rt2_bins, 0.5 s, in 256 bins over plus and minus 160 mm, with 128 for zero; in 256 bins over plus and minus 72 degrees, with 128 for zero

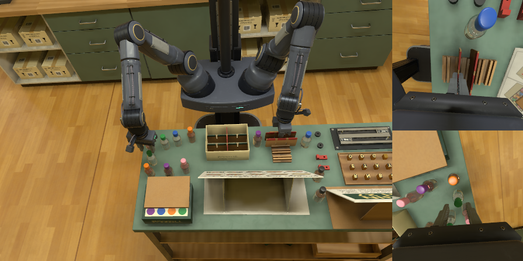R 460 -345 131, 0 0 -100, -19 -98 0, 40. L 361 230 61, 0 0 -100, 100 0 0, 2. Base. Camera 1120 -7 1255, -55 -10 -83, -2 99 -10

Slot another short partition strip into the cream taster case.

0 128 128 128 128 128 128 161 128 124 158 128 128 125 255 128 128 128
